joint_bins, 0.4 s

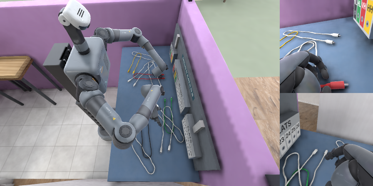R joints 65 67 -78 117 -129 103 -6, 472 -241 142, 41 0 -91, -17 -98 -8, 71, tips 17 -13 122, 29 105 124, 6 44 75, -13 40 66. L joints 58 47 -83 83 -134 92 -4, 536 256 4, 40 8 -91, 35 -93 7, 6, tips 18 -30 108, 25 -62 109, 6 -44 75, -13 -41 67. Torso joints 757. Base. Camera 368 -569 984, -3 53 -85, 100 -1 -4

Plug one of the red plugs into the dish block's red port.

128 127 128 127 128 128 128 189 128 128 128 128 128 128 128 128 128 128 128 128 127 126 127 125 127 126 128 18 128 128 128 128 128 128 128 128 128 128 128 128 128 128 128 128
